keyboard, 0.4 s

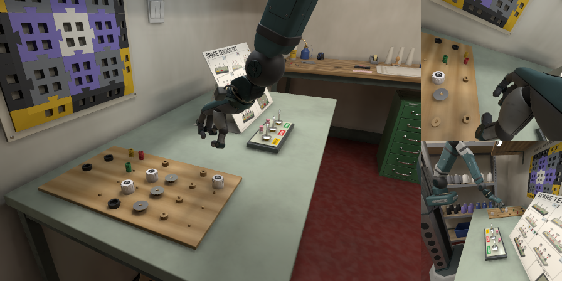R -6 287 600, -20 97 -11, -51 0 86, 23, tips 17 20 106, 17 73 107, 6 43 74. Base. Camera 375, 0 42 91, 100 0 0

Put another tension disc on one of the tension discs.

> a66 f4 s64 i1 q12 l1
